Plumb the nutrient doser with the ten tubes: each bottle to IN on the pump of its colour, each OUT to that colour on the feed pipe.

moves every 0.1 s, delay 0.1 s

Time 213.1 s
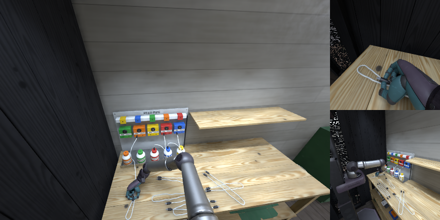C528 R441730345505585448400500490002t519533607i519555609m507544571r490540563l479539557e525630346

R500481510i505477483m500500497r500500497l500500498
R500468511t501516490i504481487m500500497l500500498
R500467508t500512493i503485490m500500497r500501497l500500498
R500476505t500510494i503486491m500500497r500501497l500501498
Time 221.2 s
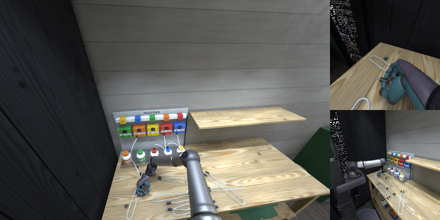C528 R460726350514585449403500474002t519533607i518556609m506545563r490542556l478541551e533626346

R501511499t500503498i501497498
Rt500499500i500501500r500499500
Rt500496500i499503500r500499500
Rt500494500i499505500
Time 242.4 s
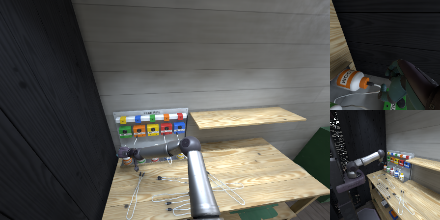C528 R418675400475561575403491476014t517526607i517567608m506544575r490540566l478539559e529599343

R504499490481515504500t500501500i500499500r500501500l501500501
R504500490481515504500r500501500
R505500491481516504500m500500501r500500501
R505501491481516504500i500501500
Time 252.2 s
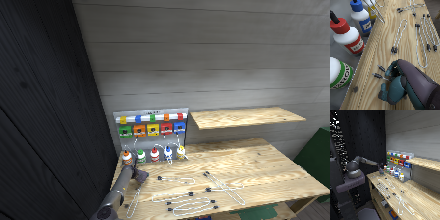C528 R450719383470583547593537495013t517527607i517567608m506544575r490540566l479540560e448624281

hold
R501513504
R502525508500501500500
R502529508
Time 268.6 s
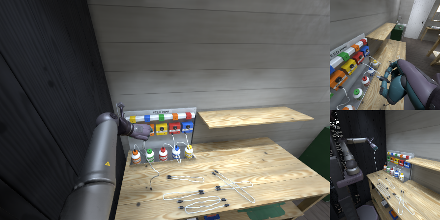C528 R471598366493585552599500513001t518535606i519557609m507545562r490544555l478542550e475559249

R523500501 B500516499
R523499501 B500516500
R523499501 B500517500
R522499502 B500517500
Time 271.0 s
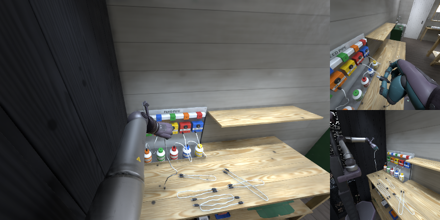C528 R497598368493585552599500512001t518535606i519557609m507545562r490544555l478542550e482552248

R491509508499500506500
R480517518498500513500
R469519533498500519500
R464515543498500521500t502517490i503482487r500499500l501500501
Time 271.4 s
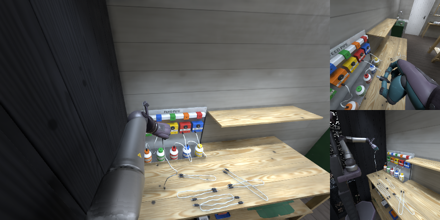C528 R492602372486585551599508512001t518535606i519557609m507545562r490544555l478542550e482552251

R461513548497499523500t503521487i504479484
R460514549497499523500t503524484i505477481
R459519546497499523500t504526481i506475478
R459526542498499522500t504529478i507473475
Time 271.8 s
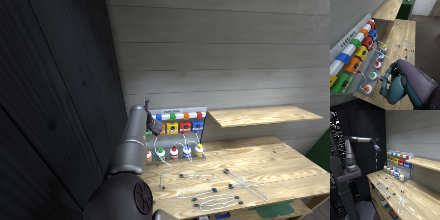C528 R478607388465580549594533512001t519535606i518557609m507545562r490543556l478542551e481552267

R459535536498499519500t505531475i508471472
R461542530499500516500
R465549524499500513500
R469555519499500512500t504529476
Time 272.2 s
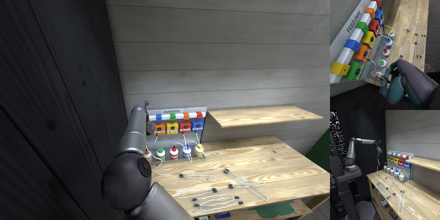C528 R463619400449572547585552511000t519537606i518558608m507545562r490543556l478542551e479557282

R475560516499499511500
R481564513499499511500
R487566511499500511500
R492567510498500511500
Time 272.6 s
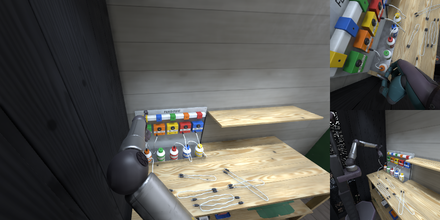C528 R454638406440566545577563511000t519537606i518558608m507545562r490543556l478542551e476564291

R495567513498500510500e497526533
R496564519499500510500
R495557531499500510500
R494547542499500510500
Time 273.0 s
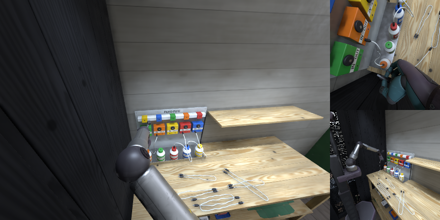C528 R451661411433559544569572509000t519537606i518559608m507545562r490543556l478542551e475572301

R494532554
R494519557
R495508542
R498503522
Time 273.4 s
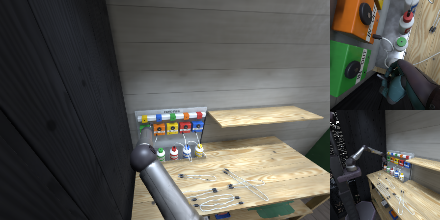C528 R448671428429555544564576509000t519537606i518559608m507545562r490543556l478542551e478587318

Rt503528477
Rt502525481i507471476r500501499
Rt501522485i506474480m500501498r500501498l500501498
Rt501518488i506477483
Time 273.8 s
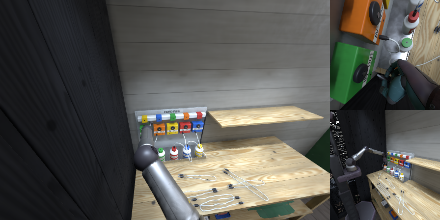C528 R448672432429555544564576509000t519537606i518558608m507545562r490543555l478542551e480593322

Rt500514492i504480487
R501498499t500513492i504481488l500500501
Ri504482488m500500501r500500501l500499501
hold
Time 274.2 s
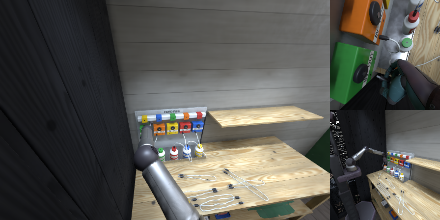C528 R448672432429555544564576509001t518535607i519557609m507546561r490544554l478543549e480593322

hold
hold
hold
R499500503499499500500
R497500507499497500500t501514493i503484490m500499501r500500501l501500501
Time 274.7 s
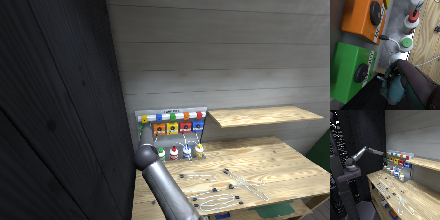C528 R448672432429555544564576509001t518535606i518557609m507546562r490544555l477542550e480593322

R495501511498495500500t501512493i503485490
R495501512498495500500t501512494i503486491
R497501509499496500500t501511494
R499500505i502487492
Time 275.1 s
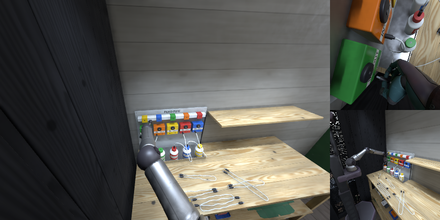C528 R446672435427556540564576510001t517535607i519557609m507545562r490544556l478542551e482597326

Rt501511495
R501498500
Rt501510495i501488492
hold
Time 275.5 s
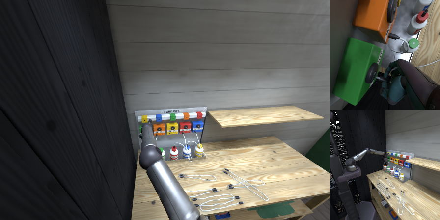C528 R445673437426556538564576511002t517534607i521557609m507545562r490544556l478542551e484600328

hold
hold
R501500500
hold
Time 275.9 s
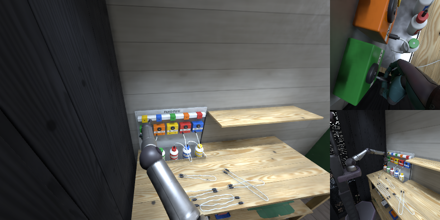C528 R445673437426556538563576511002t517534607i520557609m507545562r490544556l478542551e484600328

R502500502
R502499502
R503497502t502511495
R503496502499501500500t503513493i502487491
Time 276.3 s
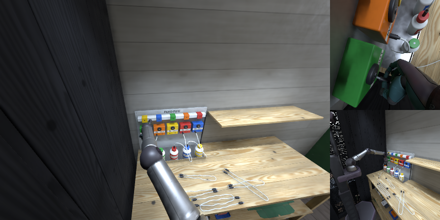C528 R445673437426556538564576511002t517534607i520557609m507545562r490544556l478542551e484601328

R504495502t503515492i502485490
R505495502499501500500t504517490i503483488
R505495502499501500500t504519489i504481487
R505494502499501500500t504521487i504480484
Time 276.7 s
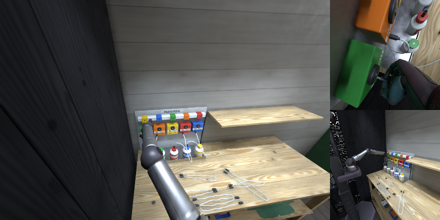C528 R446672438427556538564576510001t517534606i519557608m507545562r490544556l478542551e485601329

R504494502499501500500t504522487i505479484
R504493502498502500500
R503494502498502500500
R501495503498503500500
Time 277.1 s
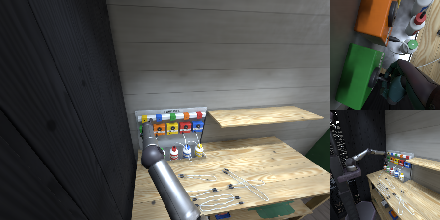C528 R447672438427557538564577507001t518535607i518557609m507545562r490544556l478542551e486602330

R501496504498502500500
R501496504
hold
hold
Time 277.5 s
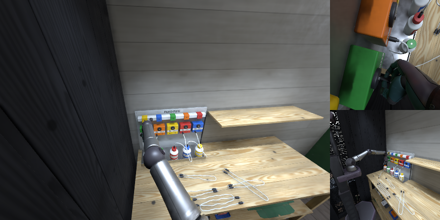C528 R447672439428559538564577503001t518535607i518557609m507545562r490544556l478542551e487605332

hold
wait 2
R501496504500501500500t505526481i507474477
R501496505499502500500t505527480i507473476
R501496505t505528480
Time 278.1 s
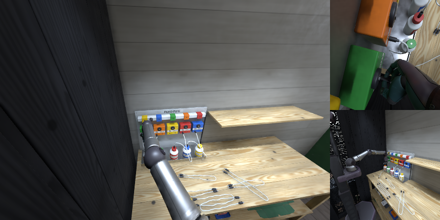C528 R447672439428559538564577502001t518535607i518557609m507545562r490544556l478542551e487605332

R501496504501500500500i507473475
R503497501505496501500
R504499498509493501500t505521486i506477482
R504499497509493501500t502507496i502491495
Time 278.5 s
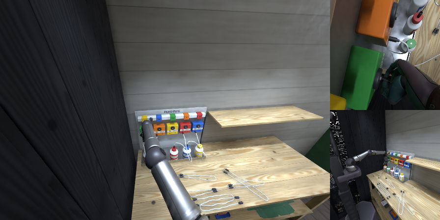C528 R447671440428559538564577502000t516536606i518558609m507545562r490544556l478542551e488606333

R503498497t500499500i500501500
Rt499497500i499503500
Rt499495501i499505500
hold
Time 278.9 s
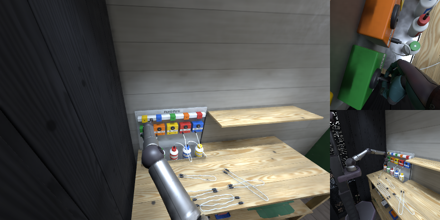C528 R447671439426555538563577512003t517535607i518560609m507545562r490544556l478542551e486600329

Rt500499500
Ri500501499m500499505r500500503l500499501
R501499497t501501499i500500499m500498507r500498506l501498505
R501500492498502500500m500498508r500496505l500498504
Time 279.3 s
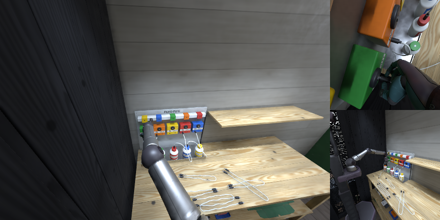C528 R447671439426555538563577512007t516532607i518563609m507545563r490543556l478542551e485600329

R499501487497503500500m500500506r500498505l501498506
R498502487i500499500m500501505r500500502
Rr500500502l501499504
Rr500500502
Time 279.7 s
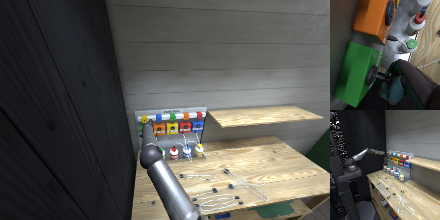C528 R447672436427556538563577509006t517532606i518563608m507543572r490541563l479539557e484598327

Rr500500502
Rt501504500i501494500r500500502
hold
Rt500504500i501494500
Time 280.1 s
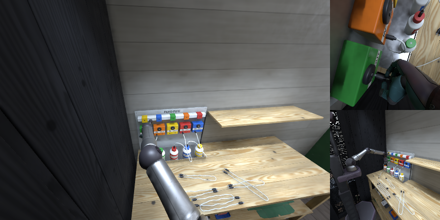C528 R446672435427556538564577508005t517533606i518561608m507544574r490541565l479539559e483598327

R501499499i500500499
hold
Rt500501500i500501499
R501499499t501502497i501493497
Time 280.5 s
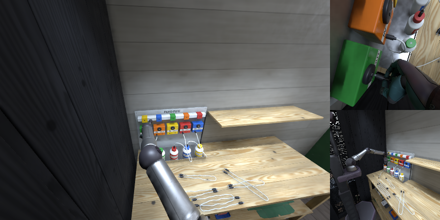C528 R446672435427556538564577508000t517537606i518559608m507544574r490541566l479539559e483598327

Rt502513491i503483490m500500498r500500498l500501498
Rt504522483i506476482m500500497r500500497l501500497
Rt504526480i506474479m500500497
Rt504525481i506476480m500500497r500500497l501501497
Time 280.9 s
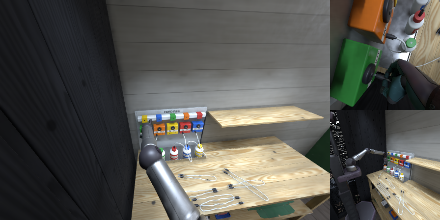C528 R446673435427556538564577508000t518538605i519554606m507544571r490541563l479539557e484598327

Ri506477482m500500497r500500497l501500497
Rt503522485i505478482m500500497
Rm500500497r500500497l500500498
Rt503523484i506477481m500500497l500500498
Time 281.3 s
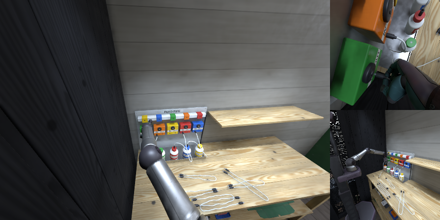C528 R446672435427557538564577508000t519542603i519552606m507545568r490540560l480539554e484598327

Ri506476480m500500497r500501497
Rm500500497l500501498
Rt504526480i506476478m500500497
Rt504526479r499501499
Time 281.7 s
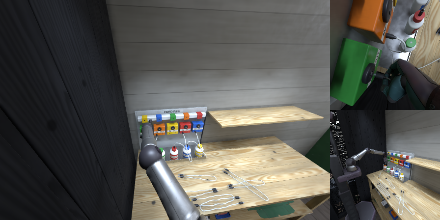C528 R446673435427556538564577508000t518542605i519550607m507545565r491541557l479540552e483598327

Ri507476477r499501499l500501499
Rt505526478i507475476
Rr500501499
Rt504524481i506477479m500499500r500501500l500500501
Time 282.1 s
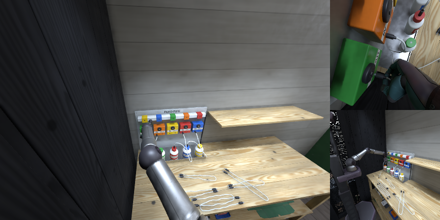C528 R446672435427556538564577508000t518542606i519550608m507545563r490542556l478541551e483598327

Rt502512492i503489490m500500502r500499502l501499503
Rt500496499i500506498m499499506r500498505l501498507
Rt499490501i498512500m499499507r500498509l500499505
Rt500488502m500499506r500499507l500499503
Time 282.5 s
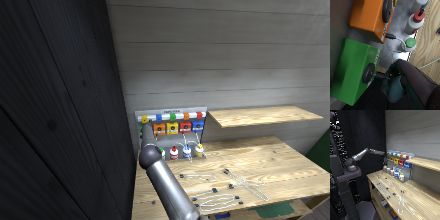C528 R446672435427556538563577509000t518541605i519553607m506545566r490541560l479539555e483598327

Rt500489502i499508501m500500505l500500502
Rt500496500m500500503r500500502
Rt500500499i500501500
Rt500502500i500499500m500500502l500500502
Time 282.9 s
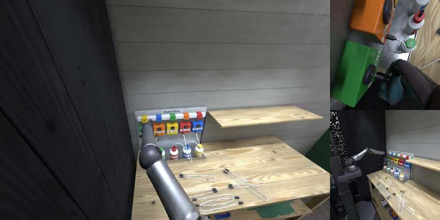C528 R446672435427556538564577508009t517530606i518563608m506544572r490540566l478539558e483598327

R503498499
R503497499
Rm500500501
Rl501500500
hold
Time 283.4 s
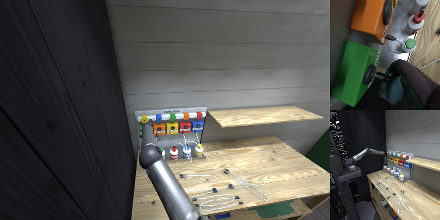C528 R447672436427556538564577508006t518532607i518562608m506544574r490540566l478539560e484598327

Rt500504500i500495500
Rt500505500
Ri501495500
Ri500501500
hold
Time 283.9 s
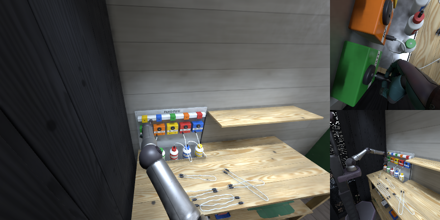C528 R447672435427556538564577508000t518536607i518559608m506544574r490540566l479539560e484598327

Rt500496499i500499499
Rt501503497i502491496m500500499r500500499l500500499
Rt502514490i504482489m500500497r500500497l500500497
Rt504524484i506476482
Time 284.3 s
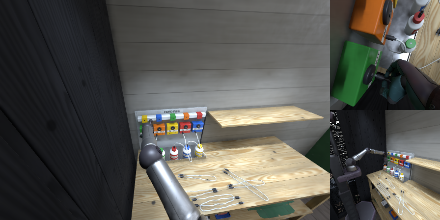C528 R447672435427556538564577508001t518535606i519558608m506544574r490540566l479539560e484598327

Rt503521486i505479485m500500497r500500497
Rt503519488i505480486m500500497r500500497l501501498
Rm500500497l501501498
Rm500500497r500500497l501501498
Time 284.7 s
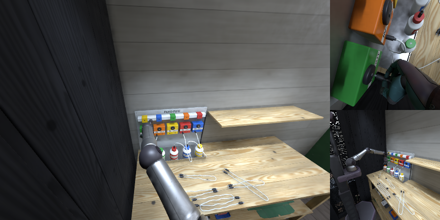C528 R447672435427556538564577508000t518536606i518558608m506544570r490540562l479539556e484598327

Rm500500497r500500497l500500498
hold
Rm500500497r500501497l500500498
Rt502520487i505478484m500500497l500501498
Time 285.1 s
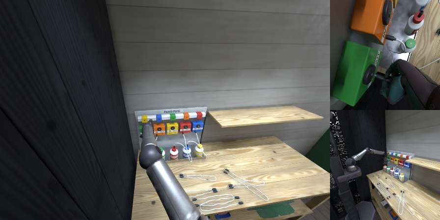C528 R447672435427556538564577508000t518536606i518558608m507544567r490540559l479540554e484598327

R501499501t503522484i506476481
R501498503t504525481i507474478m500501498r499501499
R500497505t504526480i507474476l500501499
R501496507t504524482i506476481r500501499
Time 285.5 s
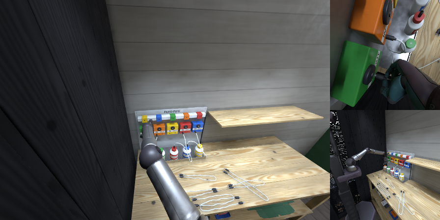C528 R446672436427557538564577508000t518539604i519554606m507544564r490541557l478541552e484598327

R501494508t503523484i505477483r500502499
R501494510
R501494512
R500494514
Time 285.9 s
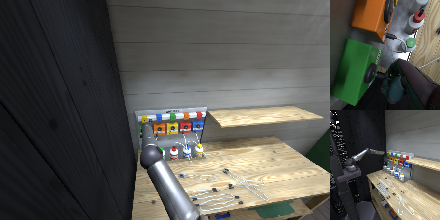C528 R446672437427557538564577507000t518541603i519554605m507545563r490543556l478542551e484600329

R500494515
R500494517
hold
hold
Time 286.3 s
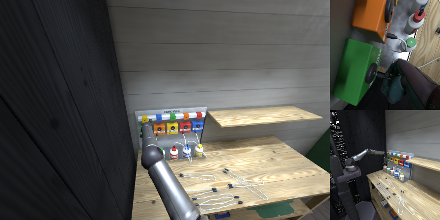C528 R445672438427557538564577507000t518541602i519554605m507545563r490543556l478542551e485602331

hold
hold
R502493515t504522485
hold
